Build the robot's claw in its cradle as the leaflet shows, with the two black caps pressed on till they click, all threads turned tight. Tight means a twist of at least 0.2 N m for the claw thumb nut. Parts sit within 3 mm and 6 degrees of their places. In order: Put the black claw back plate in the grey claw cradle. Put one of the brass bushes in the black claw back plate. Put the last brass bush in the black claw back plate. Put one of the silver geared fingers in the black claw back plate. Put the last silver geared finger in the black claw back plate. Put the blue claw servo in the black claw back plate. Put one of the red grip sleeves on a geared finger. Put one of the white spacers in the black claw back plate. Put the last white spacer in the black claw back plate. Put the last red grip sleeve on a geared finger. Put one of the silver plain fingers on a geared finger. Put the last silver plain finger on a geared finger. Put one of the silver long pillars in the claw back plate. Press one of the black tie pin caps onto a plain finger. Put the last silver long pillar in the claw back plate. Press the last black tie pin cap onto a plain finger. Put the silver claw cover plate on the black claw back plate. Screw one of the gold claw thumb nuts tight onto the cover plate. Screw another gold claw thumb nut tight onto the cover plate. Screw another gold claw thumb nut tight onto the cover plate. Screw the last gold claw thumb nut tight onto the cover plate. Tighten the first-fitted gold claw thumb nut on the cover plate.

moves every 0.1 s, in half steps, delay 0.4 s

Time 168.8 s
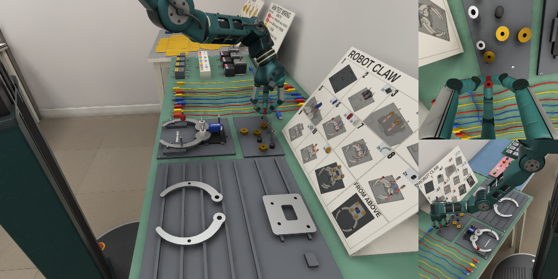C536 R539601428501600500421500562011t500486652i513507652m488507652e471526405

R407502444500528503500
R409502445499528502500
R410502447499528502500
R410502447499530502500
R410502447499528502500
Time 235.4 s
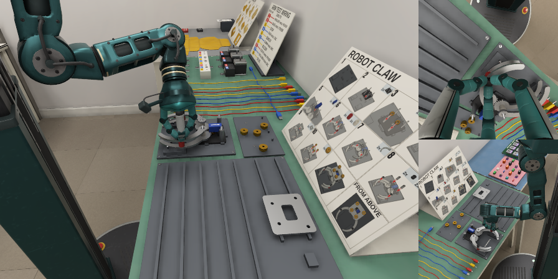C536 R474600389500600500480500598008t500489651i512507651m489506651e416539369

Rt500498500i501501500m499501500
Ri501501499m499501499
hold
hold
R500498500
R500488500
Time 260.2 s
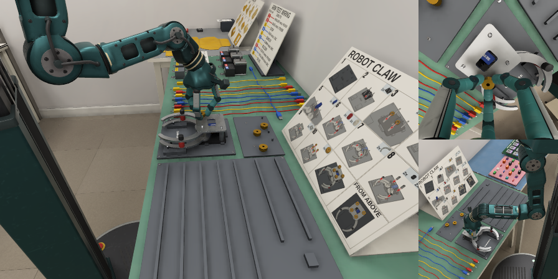C536 R488598415500600500403500477018t500482651i515508651m484509651e418540370

R502498501500612500500i477487484m523487485
R502498501500610500500t500515492i480488487m520489488
R503498500499578502500t500506497i491495496m509495496
R501498498497530500500t500499500i500500501m499500500
R501498498499470502500i501500500
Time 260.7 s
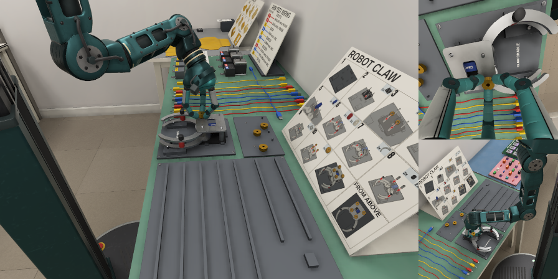C536 R488598415500600501426500567018t500483651i514508651m484509651e428541377

R501498498499422502500t500498500i501501500m499501500
R501500498500396500500t500498500i501501499m499501500
R500500497501390498500
R498500499500388500500
R498500499500388500500t500499501i500500501m499500501
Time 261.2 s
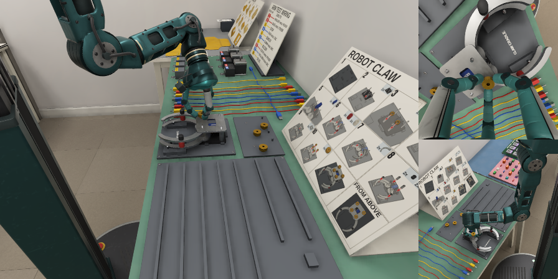C536 R488598415500600500446500584022t500481651i517510652m483510651e434541383

R500500500501394498500t500502501i498499501m498501501
R500500500503402500500t500503501
R500498500503424500500t500502500i497498499m504498499
R502500501501460498500t500510495i487493493m515491493
R499502502501504498500t500518490i478488486m524486486
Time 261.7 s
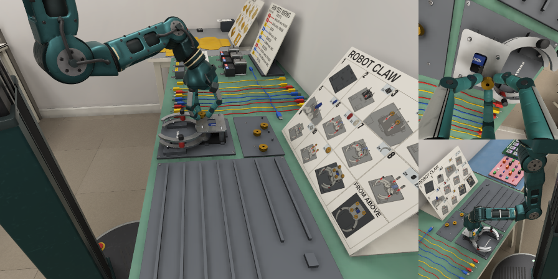C536 R488598415499600499400499500026t500479652i518510652m481511652e423541372

R499500502500550500500
R499500502500582500500t500514493i482489489m518489490
R502500501500600500500t500516492i480488487m521488488
R502498501501608498500t500517491i479487486m522487486
R502498501500614500500
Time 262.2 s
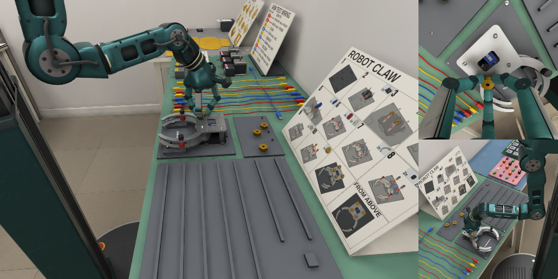C536 R488598415500600500406500465018t500482651i514508651m484509651e418540370

R502498501500612500500t500513493i484490490m517490490
R502498501497612500500t500504498i494497497m506497497
R502498501497606500500t500499500i501500500m499500500
R503498500497568500500t500499500
R503498500499526502500t500498500i501501500m499501500
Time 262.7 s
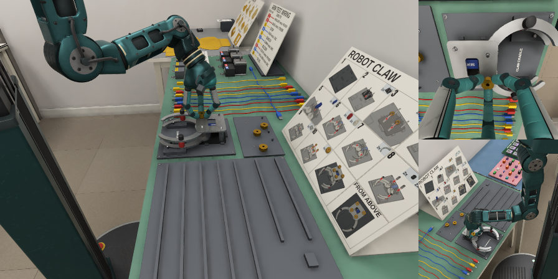C536 R488598415500600501416499554018t500482651i514508651m484509651e426541375

R501500498t500498500i501500500m498501500
Ri500500499
R500500500500494500500i500500499
R499500502500456500500
R500500500500414500500m501500500
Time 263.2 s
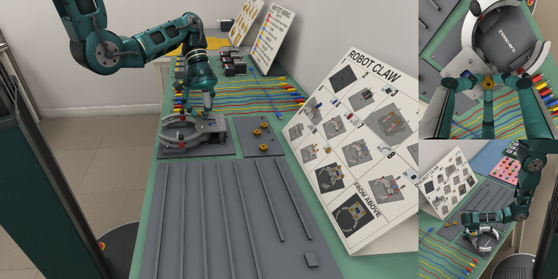C536 R488598415500600500462500592024t500480651i517510652m482510652e435541384

R498500499500392500500
R498500499500388500500
R498500499501390498500
R501500498501390498500t500500501i501500502m500500501
R501500498501396498500t500503501i499499502m502499501
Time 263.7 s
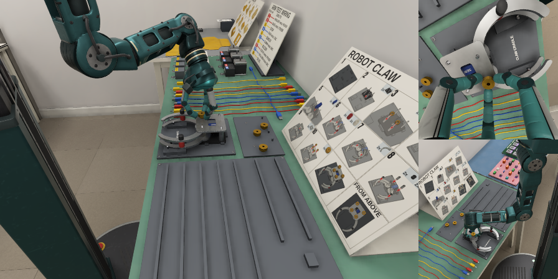C536 R488598415499600500428500569026t500479651i518510651m481511652e431541380

R500500500501404498500i498499501m503498501
R500498500501430498500t500504499i494497498m506497498
R501498498501466498500t500512494i484491491m516491491
R500500497502514501500t500518490i478487485m523487485
R500500500502558501500t500515492i483490489m519489488
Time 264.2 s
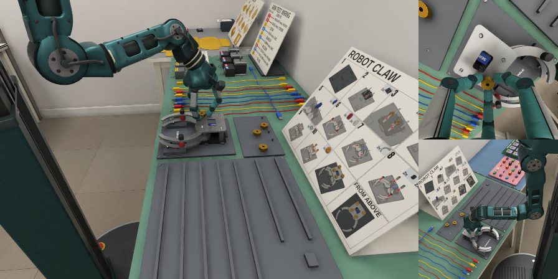C536 R488598415499600499402499479024t500480652i518510653m482511653e420540371

R500498500500588500500t500508496i490494495m511493494
R502498501500602500500t500510496i488493494m513492493
R502498501498608499500t500512494i485491492m516490491
R502498501498612499500t500515492i482490489m519489488
R502498501500612500500t500514493
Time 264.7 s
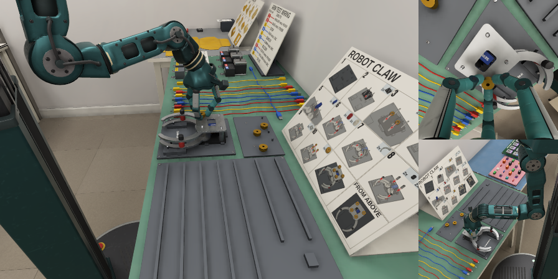C536 R488598415499600500401499483019t500482651i514508651m484509651e419540370

R502498501500612500500i483490490m519489489
R503498500499598502500t500509496i489493494m512493494
R503498500499558502500t500502499i497498499m503498499
R503498500499506502500t500499500i501500500m499500500
R500500500499448502500t500498500m499501500
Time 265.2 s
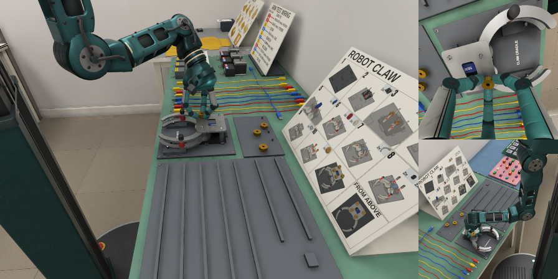C536 R488598415500600501432500573019t500482651i515508651m484509651e429541378

R500500500502408501500t500498500i501500500m498501500
R500500497502390501500t500498500i501501499m498501500
R500500497500388500500t500498500m498501500
R498500499500388500500t500499500
R499500502501390498500t500502501i498499501m503498501
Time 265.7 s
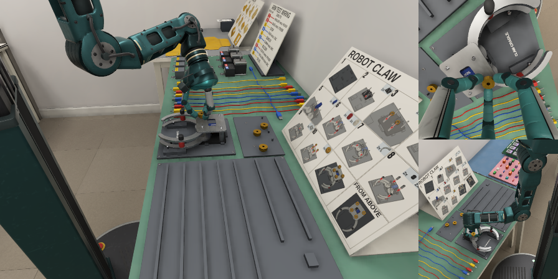C536 R488598415500600500440500580023t500480652i517510652m483510652e433541382

R500500500503398500500t500503501
R500500500503406500500t500503501m503498500
R500500500503436500500t500504498i495497497m506496496
R500500500t500510495i488493493m514492492
R500500500500524500500t500511494i487492492m515492491
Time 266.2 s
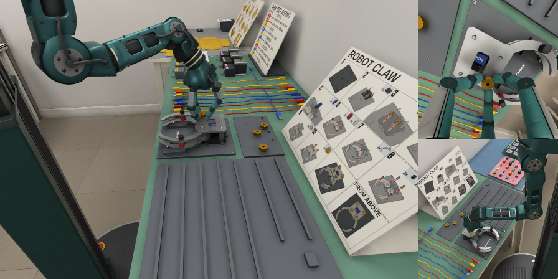C536 R488598415499600499400499492025t500479652i517510652m482510653e422540371

R500498500500566500500t500507496i491495495m511494494
R500498500501592498500t500508496i490494495m512493494
R500498500501604498500t500512494i486492492m516491491
R502498501500610500500t500516493i481489489m520488488
R502498501500612500500t500518491i479488487m523487485
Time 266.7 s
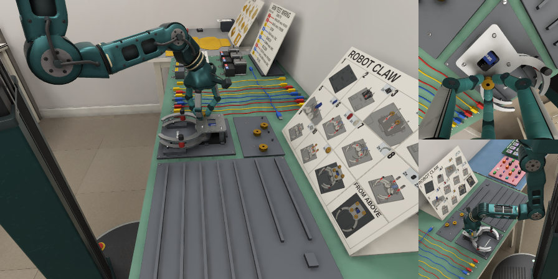C536 R488598415499600499405499469019t500482652i515509651m484509652e418540370

R502498501498612499500t500517491
R502498501498612499500t500516492i480489488m522487487
R502498501499592502500t500509496i489494494m513493493
R503498500499548502500t500501500i499499500m501499500
R501498498499492502500t500499500i501500500m499500500
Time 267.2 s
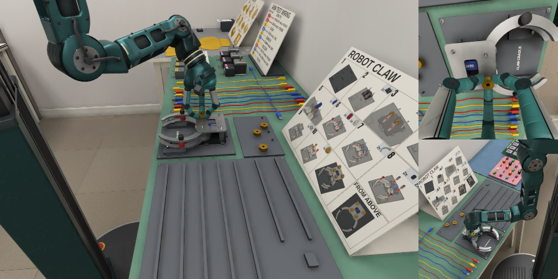C536 R488599415500600501420500560018t500483651i514508651m484509652e427541376

R500498500502438501500t500498500i501500500m499501500
R500500500502402501500t500498499i501500499m498501499
R500500500500390500500t500498499i501501499
R498500499500388500500t500498500m498501500
R498500499502388501500t500499500
